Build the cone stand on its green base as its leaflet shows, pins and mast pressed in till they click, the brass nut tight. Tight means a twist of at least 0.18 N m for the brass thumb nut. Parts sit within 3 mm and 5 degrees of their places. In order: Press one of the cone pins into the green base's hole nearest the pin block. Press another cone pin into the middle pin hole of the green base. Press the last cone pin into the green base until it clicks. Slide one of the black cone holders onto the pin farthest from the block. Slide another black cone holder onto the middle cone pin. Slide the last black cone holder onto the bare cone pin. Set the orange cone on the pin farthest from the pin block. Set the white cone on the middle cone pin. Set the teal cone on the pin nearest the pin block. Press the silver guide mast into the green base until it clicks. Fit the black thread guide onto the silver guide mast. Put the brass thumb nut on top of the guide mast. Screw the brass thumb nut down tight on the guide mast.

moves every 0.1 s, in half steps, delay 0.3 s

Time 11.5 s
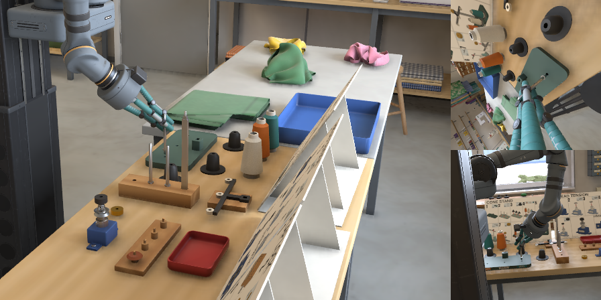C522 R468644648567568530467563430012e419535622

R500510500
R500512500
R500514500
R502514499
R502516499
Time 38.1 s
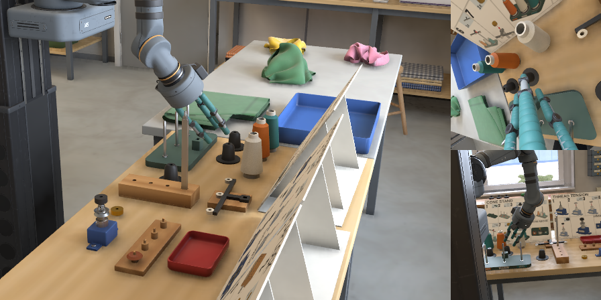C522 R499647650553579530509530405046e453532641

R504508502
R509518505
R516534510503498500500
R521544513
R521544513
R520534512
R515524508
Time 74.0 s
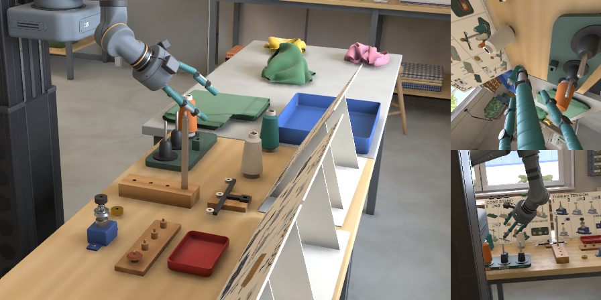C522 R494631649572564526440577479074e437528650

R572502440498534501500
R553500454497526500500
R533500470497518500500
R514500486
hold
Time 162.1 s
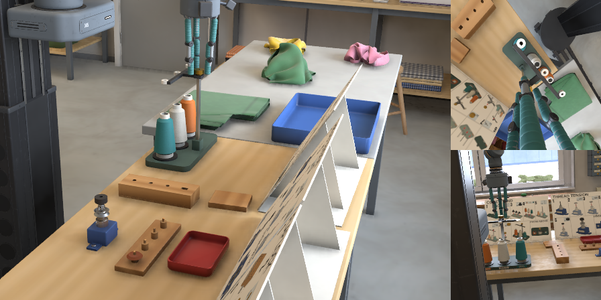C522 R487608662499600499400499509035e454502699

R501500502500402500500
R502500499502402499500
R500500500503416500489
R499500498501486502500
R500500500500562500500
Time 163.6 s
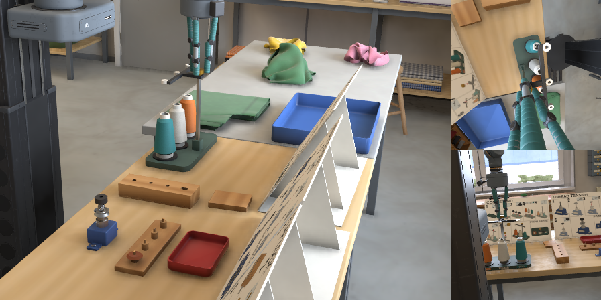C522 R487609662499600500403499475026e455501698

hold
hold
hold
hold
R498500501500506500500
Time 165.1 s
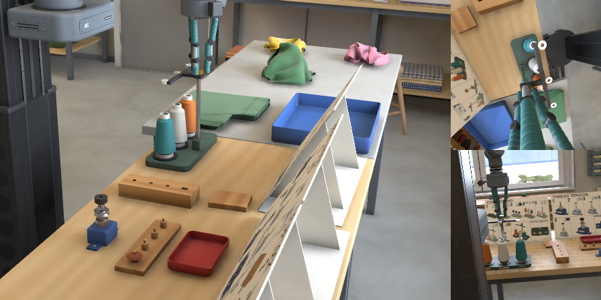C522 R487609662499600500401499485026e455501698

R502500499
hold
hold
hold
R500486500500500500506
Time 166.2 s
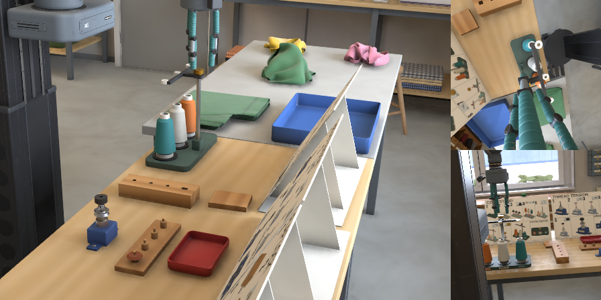C522 R486600663499600500401499486051e451497702

R476474528
R489490512
hold
hold
hold
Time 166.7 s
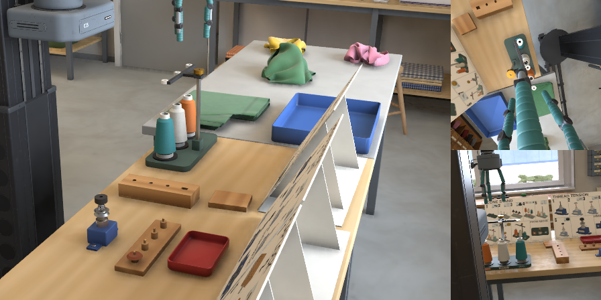C522 R479587671500600499401500487080e443490711

hold
hold
hold
hold
hold
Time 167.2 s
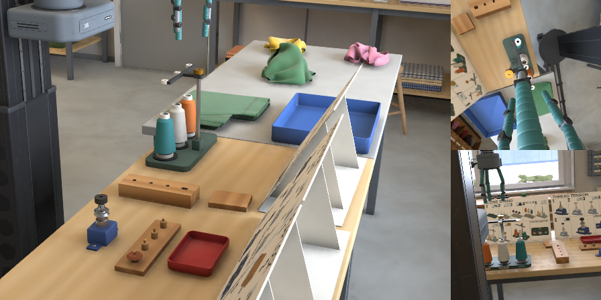C522 R478587671499600500401499487080e443490711

hold
hold
hold
hold
hold
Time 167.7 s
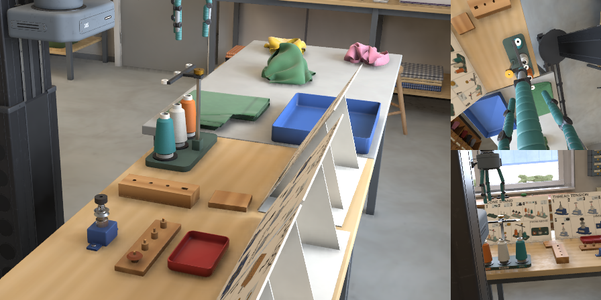C522 R478587671499600500401499487080e443490711

done
